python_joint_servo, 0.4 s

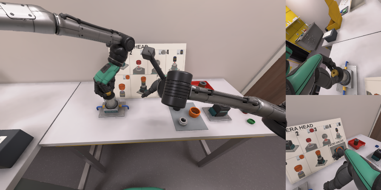R joints 78 41 -70 135 30 -102 135, 479 -51 157, 44 46 -77, 71 -70 -1, 84, tips 15 -3 124, 24 96 125, 7 96 125, -10 40 66, -21 39 59. L joints 129 11 -133 74 126 -105 171, 505 147 127, 0 0 -100, 60 -80 0, 17, tips 14 -32 124, 24 -62 125, 6 -65 124, -10 -43 56, -22 -42 51. Torso joints 224. Base. Head -2 34. Camera 153 -2 429, 73 -2 -68, -3 -100 0
right.servo_j([1.358, 0.720, -1.218, 2.351, 0.518, -1.783, 2.348])
right.gripper.move(0.084)
right.move_thumb(0.015, -0.003, 0.124)
right.move_index(0.024, 0.096, 0.125)
right.move_middle(0.007, 0.096, 0.125)
right.move_ring(-0.010, 0.040, 0.066)
right.move_little(-0.021, 0.039, 0.059)
left.servo_j([2.258, 0.187, -2.321, 1.296, 2.201, -1.840, 2.983])
left.gripper.move(0.017)
left.move_thumb(0.014, -0.032, 0.124)
left.move_index(0.024, -0.062, 0.125)
left.move_middle(0.006, -0.065, 0.124)
left.move_ring(-0.010, -0.043, 0.056)
left.move_little(-0.022, -0.042, 0.051)
torso.move(0.224)
base.move(0.000, 0.000, 0.000)
head.move(-0.027, 0.600)

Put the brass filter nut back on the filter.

right.servo_j([1.360, 0.718, -1.217, 2.350, 0.519, -1.786, 2.347])
right.move_index(0.024, 0.097, 0.125)
right.move_middle(0.006, 0.097, 0.125)
left.servo_j([2.385, 0.338, -2.264, 1.733, 1.753, -1.607, 2.472])
left.gripper.move(0.002)
left.move_thumb(0.016, -0.052, 0.117)
left.move_index(0.022, -0.055, 0.123)
left.move_middle(0.006, -0.053, 0.120)
left.move_little(-0.021, -0.041, 0.051)
